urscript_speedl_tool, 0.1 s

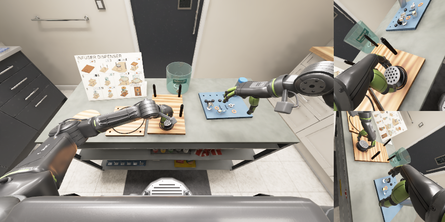R 299 357 313, 12 99 12, -71 0 70, 86, tips 15 -4 124, 24 97 126, 6 97 125, -10 40 66, -21 39 59. L -2 533 352, 2 100 -2, -51 -1 -86, 57, tips 15 -10 124, 23 -83 126, 6 -83 125, -10 -43 58, -22 -41 52. Base. Head 0 52. Camera 601, 0 78 62, 100 0 0

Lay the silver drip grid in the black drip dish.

speedl(in_tool([0.000, 0.000, 0.000, 0.00, 0.00, 0.00]), a=5) # right
rq_move(26) # right
set_thumb([0.000, 0.000, 0.000]) # right
set_index([0.000, 0.000, 0.000]) # right
set_middle([0.000, 0.000, 0.000]) # right
set_ring([0.000, 0.000, 0.000]) # right
set_little([0.000, 0.000, 0.000]) # right
speedl(in_tool([0.005, -0.001, 0.027, 0.03, 0.08, 0.00]), a=5) # left
rq_move(142) # left
set_thumb([0.000, 0.000, 0.000]) # left
set_index([0.000, 0.000, 0.000]) # left
set_middle([0.000, 0.000, 0.000]) # left
set_ring([0.000, 0.000, 0.000]) # left
set_little([0.000, 0.000, 0.000]) # left
set_base([0.000, 0.000, 0.00])
set_head([0.00, 0.00])
